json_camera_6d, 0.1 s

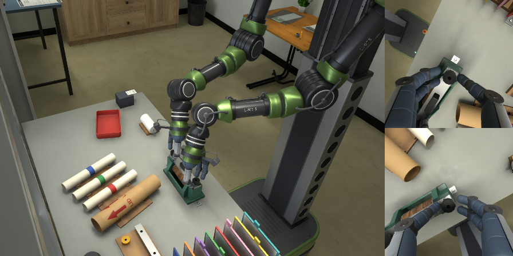R -65 83 1191, -17 72 68, -11 -70 71, 30, tips 0 -24 146, 12 24 147, -12 23 146. L 12 170 1095, 7 77 64, -54 57 -62, 31, tips 0 24 146, 12 -24 147, -12 -23 147. Base. Camera 921, 7 -77 -63
{"right": {"position": [-0.065, 0.083, 1.191], "rotation": [-0.979, -0.044, -0.199, -0.113, -0.697, 0.708], "gripper": 0.030, "thumb": [0.000, -0.024, 0.146], "index": [0.012, 0.024, 0.147], "middle": [-0.012, 0.023, 0.146]}, "left": {"position": [0.012, 0.170, 1.095], "rotation": [0.837, 0.305, -0.455, -0.543, 0.566, -0.620], "gripper": 0.031, "thumb": [0.000, 0.024, 0.146], "index": [0.012, -0.024, 0.147], "middle": [-0.012, -0.023, 0.147]}, "base": [0.000, 0.000, 0.000]}

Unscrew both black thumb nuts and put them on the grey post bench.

{"right": {"position": [-0.065, 0.085, 1.189], "rotation": [-0.967, -0.252, 0.045, 0.206, -0.660, 0.723], "gripper": 0.031, "thumb": [0.000, -0.024, 0.146], "index": [0.012, 0.024, 0.147], "middle": [-0.012, 0.023, 0.146]}, "left": {"position": [0.011, 0.171, 1.093], "rotation": [0.622, 0.443, -0.645, -0.781, 0.410, -0.471], "gripper": 0.031, "thumb": [0.000, 0.024, 0.146], "index": [0.012, -0.023, 0.147], "middle": [-0.012, -0.023, 0.147]}, "base": [0.000, 0.000, 0.000]}
